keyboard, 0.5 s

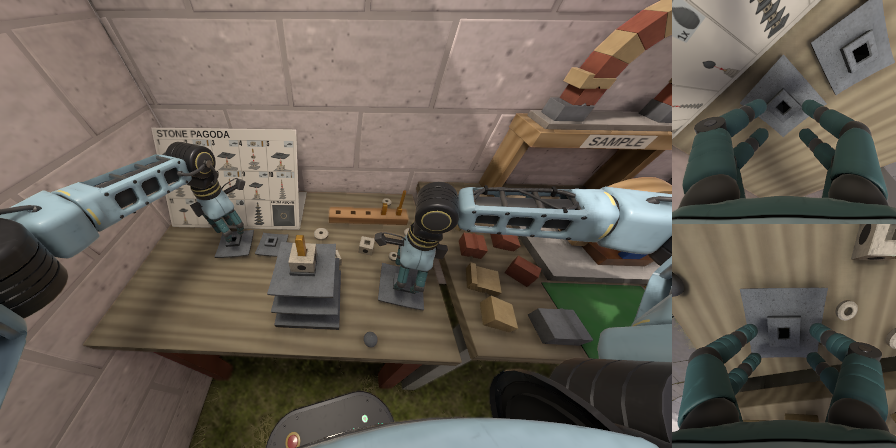R 170 482 279, 0 100 0, 23 0 97, 53, tips 18 -35 131, 19 35 131, -19 35 131, -19 -35 131. L -302 474 416, 0 100 0, 77 0 -64, 36, tips 19 26 131, 19 -26 131, -19 -26 131, -19 26 131. Base. Camera 1251, 0 73 68, 100 0 0

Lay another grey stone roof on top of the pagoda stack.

R> f26 x10 thumb 0 5 0 index 0 -6 0 middle 0 -5 0 ring 0 5 0
